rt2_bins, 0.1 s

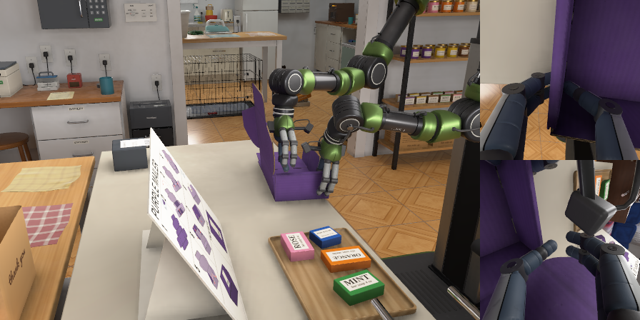R 657 120 113, 14 73 -67, 1 68 74, 12, tips 0 -13 145, 12 17 146, -12 15 146. L 550 124 30, 18 10 -98, -10 -99 -12, 6, tips 0 12 143, 12 -11 147, -12 -12 147. Base. Camera 1018 1158 545, -20 -91 -36, -98 22 -1

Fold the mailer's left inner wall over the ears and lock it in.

0 128 128 128 128 128 128 247 128 130 128 128 127 128 128 127 128 128 128 128 128 128 128 255 128 128 128 128 128 128 128 128 128 128 128 128
